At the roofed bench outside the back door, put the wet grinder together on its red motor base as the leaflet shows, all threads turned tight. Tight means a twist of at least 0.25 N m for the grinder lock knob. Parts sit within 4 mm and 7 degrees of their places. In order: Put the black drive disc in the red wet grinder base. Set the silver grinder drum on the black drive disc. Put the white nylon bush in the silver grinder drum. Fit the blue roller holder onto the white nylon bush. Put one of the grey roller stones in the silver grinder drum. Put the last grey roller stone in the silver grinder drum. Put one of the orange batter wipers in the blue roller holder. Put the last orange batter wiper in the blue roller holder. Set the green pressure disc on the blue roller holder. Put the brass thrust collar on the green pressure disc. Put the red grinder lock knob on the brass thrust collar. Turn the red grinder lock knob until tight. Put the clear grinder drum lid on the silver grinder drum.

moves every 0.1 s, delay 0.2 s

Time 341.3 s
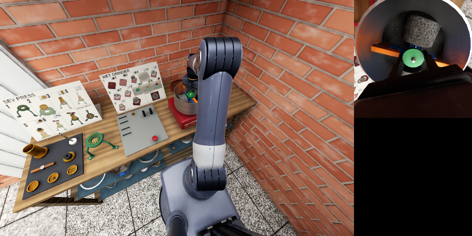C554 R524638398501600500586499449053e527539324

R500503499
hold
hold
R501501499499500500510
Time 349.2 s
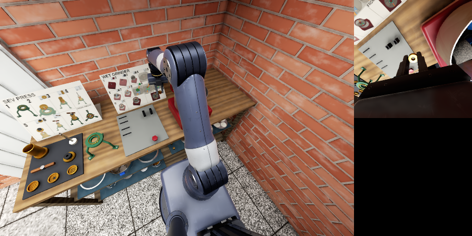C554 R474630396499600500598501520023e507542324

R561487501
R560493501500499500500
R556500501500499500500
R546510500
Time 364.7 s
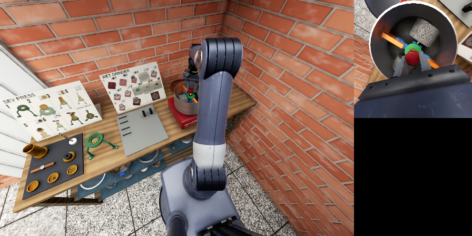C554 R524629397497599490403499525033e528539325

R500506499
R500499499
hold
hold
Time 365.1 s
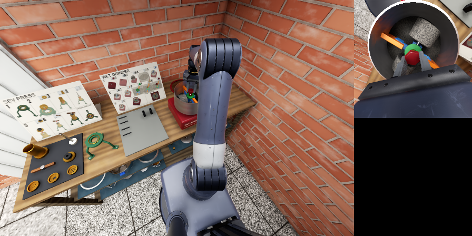C554 R524630398497599489403500525033e528540326

hold
hold
hold
R501500499
R501501499
R501503499
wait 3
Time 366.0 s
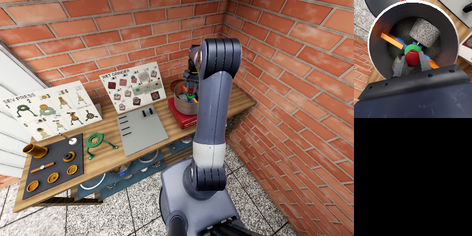C554 R524630397497599489403499525033e528540326

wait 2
R500503498
R500503499
R500503500
hold
R501503500
hold
R502503499
hold
R502503498
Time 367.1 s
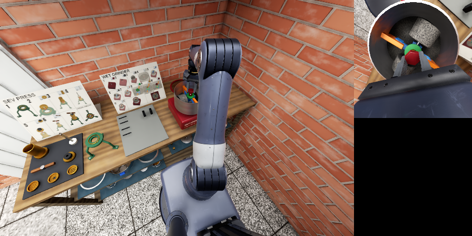C554 R524630398497599489403500525033e528540326

R502503497
R501503496
hold
R499503497
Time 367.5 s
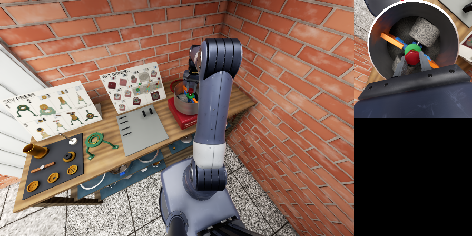C554 R524630397496599490403499525033e529540326

hold
R498503498
R497503498
R496503499
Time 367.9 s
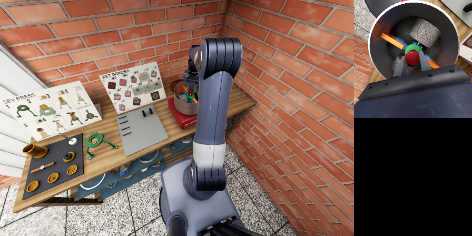C554 R524630397497599490403500525033e528539325

R497503501
R499503501
R501502501
R502503501
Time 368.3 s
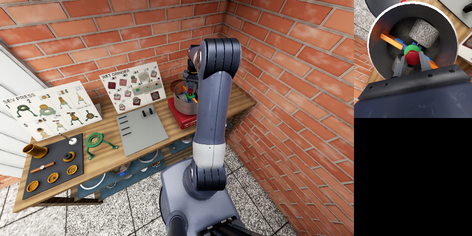C554 R523630397497599489403500525033e528540326

R502503501
R503503501
R504503500
hold
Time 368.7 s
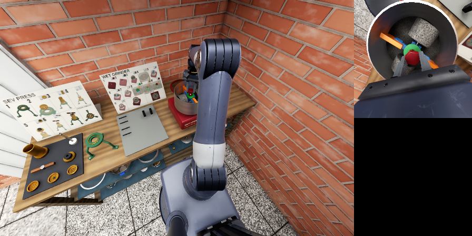C554 R524630398497599489403500525033e528540327

R499500499
R499500499
R499501499
R499502499
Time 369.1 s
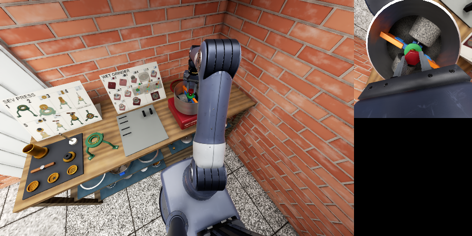C554 R524631398497599489403500525033e528541327

R500503499
R500504499
hold
R500504499500500500500
hold
R500503499
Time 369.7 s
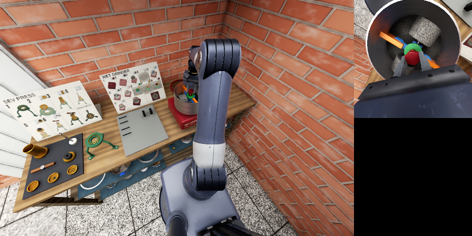C554 R524631398497599489403500525033e528540327

hold
R500503499500500499500
hold
hold
hold
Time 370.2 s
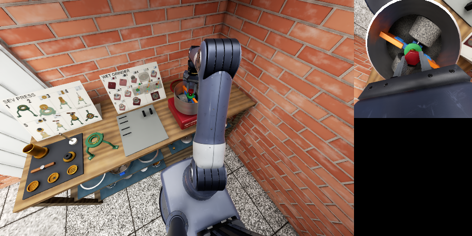C554 R524631398498600490403501525033e528540326

hold
R500503500
R501503501
R502503500
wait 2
R503502499
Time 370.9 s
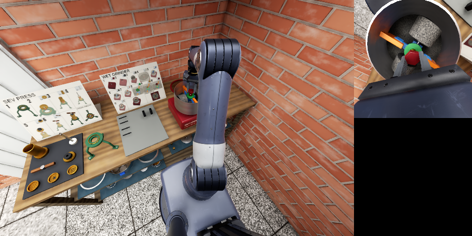C554 R524631398498599490403501525033e528540327

hold
R502503498
hold
R501503497
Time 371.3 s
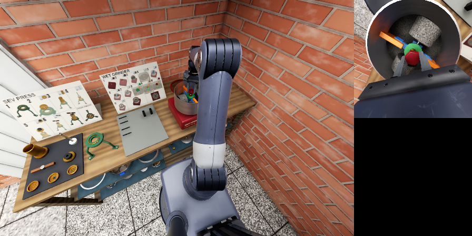C554 R525631398497599490403500525033e529540326

hold
R500503498
hold
R499503498
R499503499
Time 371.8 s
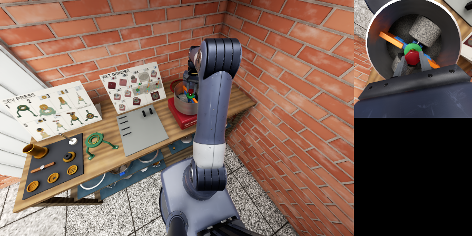C554 R524631398498600491403500525033e528540326

hold
R499503500
R499503501
R499503502
R500503502
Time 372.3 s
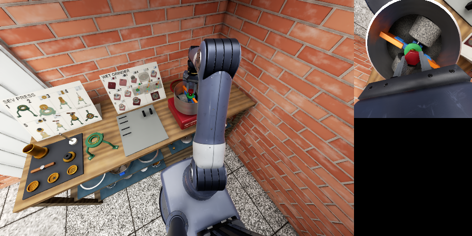C554 R524631398498600490403501525033e528540326

hold
R501503503
R502502503
hold
R503503503
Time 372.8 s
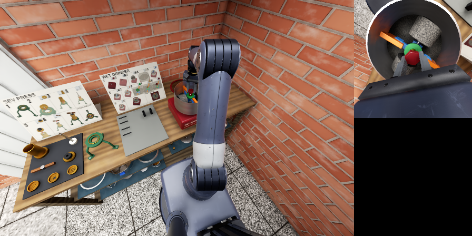C554 R524631398498599489403501525033e528541327

R504502503
R505502502501500500500
R501500500500500500500
hold
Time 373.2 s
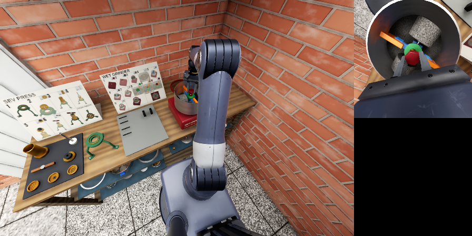C554 R525631398497599489403500525033e529541328

hold
R501500501
hold
R501499499
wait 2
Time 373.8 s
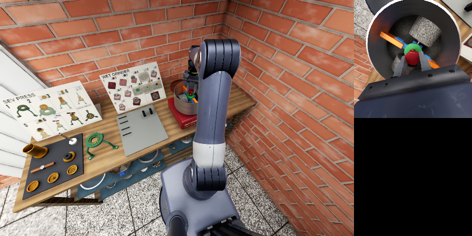C554 R524631398497599489403500525033e528541327

hold
R501500499500500500515
hold
hold
R500499500
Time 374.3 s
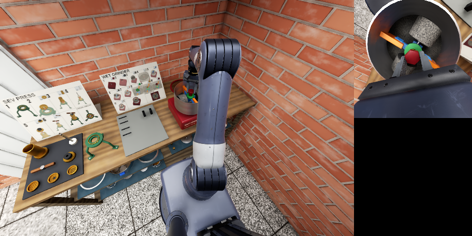C554 R524631398497599489403500525037e528540327

R500499500501500500500
R500500499504500499500
R500500499507500498500
R500499499507500498500
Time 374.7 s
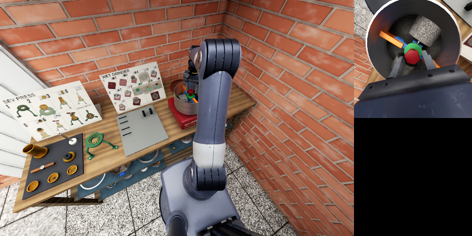C555 R524631398498599490403500525048e528540326

R500499500505500499500
R500500500503500499500
R501499499502500499500
R501499499
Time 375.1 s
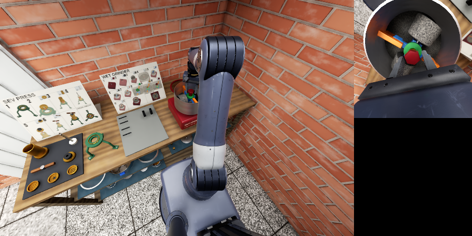C554 R524631398500600499403500525048e528538323

hold
R500500500500500500460
R500500499500500500460
R500500499500500500460
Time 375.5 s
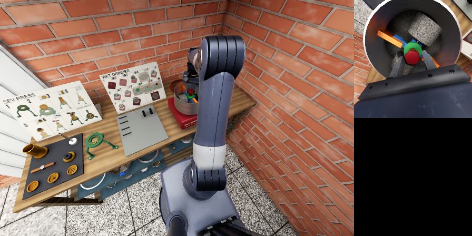C554 R524631398501600500403501525048e528537322

R500499499500500500465
hold
hold
R500499499500523500500
R500499499500546500500
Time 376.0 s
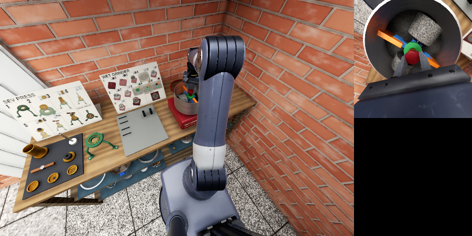C554 R524631398501600500403501525033e527537322

R500499499500555500500
R499499500501553500500
R499499500501541500500
R498499501500526500500
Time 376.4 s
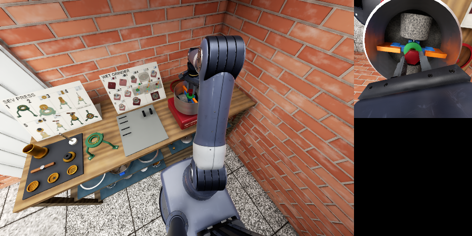C554 R525631398501600500429501571033e528537322

R498499501500520500500
R498499501501519500500
R498499501501519500500
R498499502500521500500
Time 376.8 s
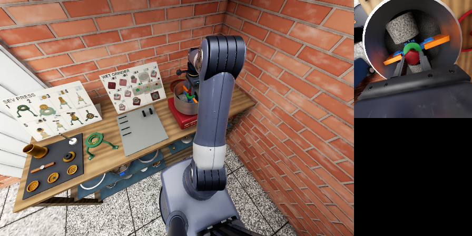C554 R525631398500600500469500595033e528537322

R498499502500534500500
R498499502501548500500
R498499503501554500500
R498499503500553500500
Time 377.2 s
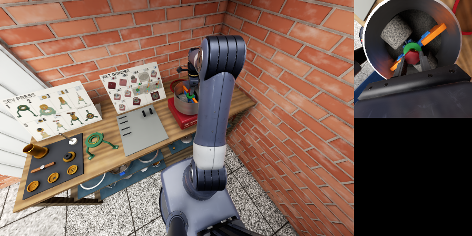C554 R525632398500600500497500600033e528537322

R498499504501540500500
R498499505501527500500
R498499505501520500500
R499499505501519500500
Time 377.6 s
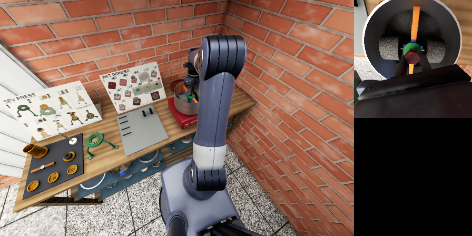C554 R525632397500600500570500571033e528537322

R499499505501519500500
R499499505501521500500
R499499506501534500500
R499499506501548500500
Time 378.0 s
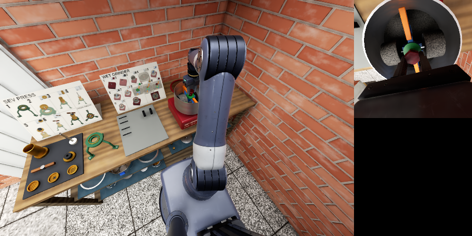C554 R525632397500600499588500548033e528537322

R500499506501554500500
R501499506501555499500
R501499506501556499500
R502499506502556499500
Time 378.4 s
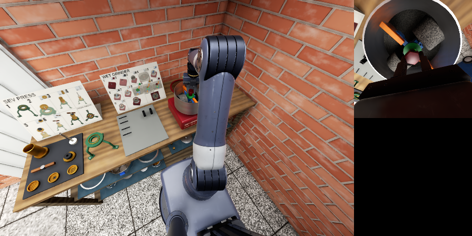C554 R524632397500600499599500487033e528537322

R503499506502556499500
R503499505501556498500
R504499505501555498500
R504499504500555498500
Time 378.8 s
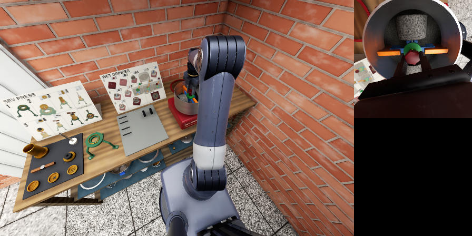C554 R524632397499600499557500418033e528537322

R504499503500555498500
R504499503500555498500
R504499502500556498500
R504499501499556499500
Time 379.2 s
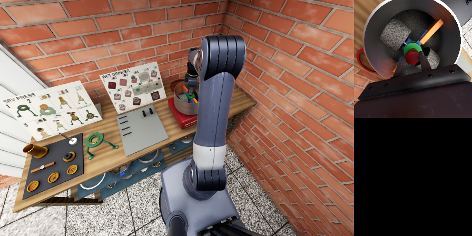C554 R524632398499600500479500402033e528537322

R504499501499556499500
R503499500499552499500
R503499500499532499500
R502499499499512499500
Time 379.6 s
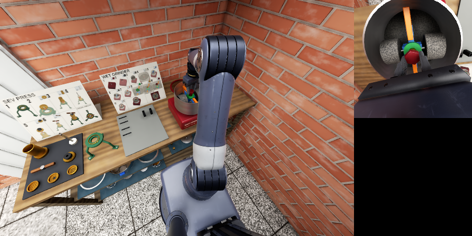C554 R524632398499600501413500450033e528537322

hold
hold
R502499499499500500514
hold
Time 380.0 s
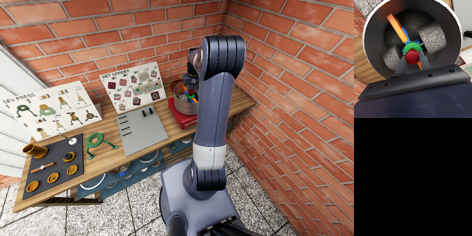C554 R524632398500600501403500476033e528537322

hold
hold
R500500499500496499500
R500500499500478499500
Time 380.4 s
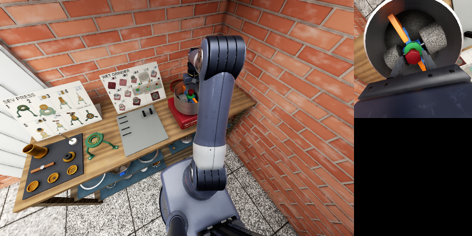C554 R524632398500600500403500476047e528537322

R500499499500458500500
R501499500500448501500
R501499499500446500500
R500500499500446500500
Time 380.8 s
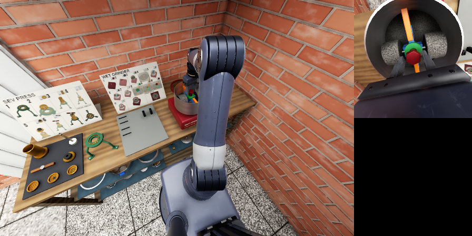C554 R524632398501600500415501447047e528537322

R500499499500446500500
R501499499500446500500
R500499499500447500500
R500500499500447500500
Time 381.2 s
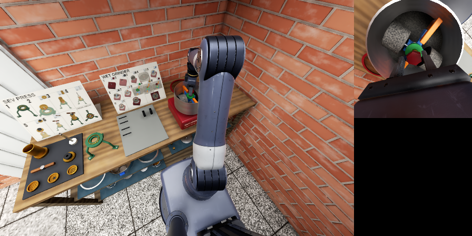C554 R524632398501600500490500401047e528537322

R500500500500447500500
R501500500500446500500
R501499499500447500500
R501499499500447500500
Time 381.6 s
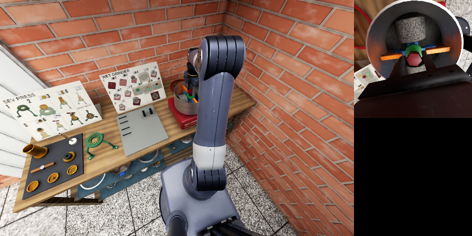C554 R524632398501600500557500418047e528537322

R500499499500447500500
R500500499500446500500
R500500499500447500500
R500499500500447500500
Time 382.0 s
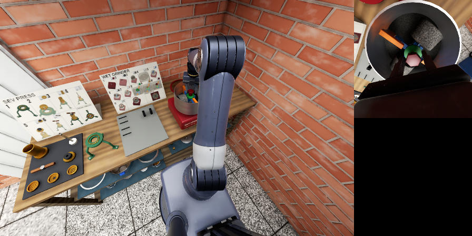C554 R524632398501600501600500494047e528537322

R501499500500447500500
R501499499500446500500
R500500499500446500500
R500500499500447500500
